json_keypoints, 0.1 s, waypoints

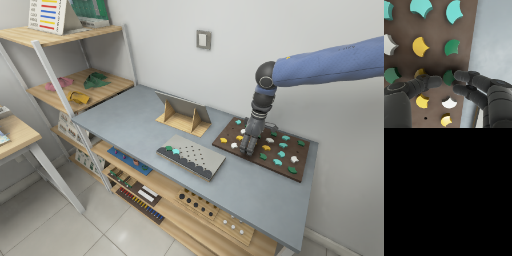R 771 -175 28, -5 3 -100, -90 43 5, 22, tips 0 -23 159, 15 21 161, -15 21 160. Camera 143 6 629, 78 10 -62, 13 -99 0
{"arm": {"points": [776.6, -178.1, 147.5, 789.9, -183.9, 26.5, 752.2, -165.8, 28.8], "thumb": [0.0, -23.3, 159.0], "index": [15.2, 21.3, 160.6], "middle": [-15.2, 20.9, 159.9]}}

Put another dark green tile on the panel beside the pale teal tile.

{"arm": {"points": [775.5, -176.6, 140.9, 784.2, -181.0, 20.3, 756.7, -167.7, 21.7], "thumb": [0.0, -17.8, 158.0], "index": [15.2, 15.8, 159.6], "middle": [-15.2, 16.4, 159.9]}}
